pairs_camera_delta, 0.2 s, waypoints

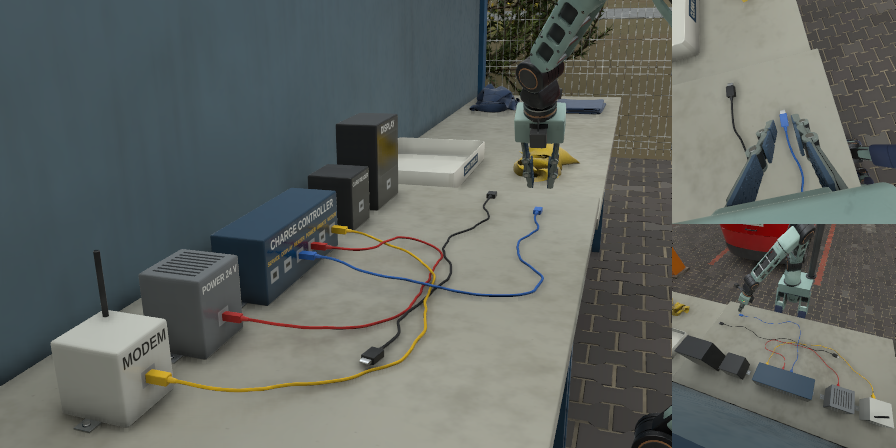R 441 -100 1554, 21 68 71, 94 6 -33, 29. Base. Camera 1345, -4 -95 -31

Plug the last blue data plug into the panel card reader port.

position x=+15 y=-3 z=+11 rotation rx=+0.3 ry=+1.5 rz=+0.2 | base forward=+0 left=+0 turn_left=+0.0
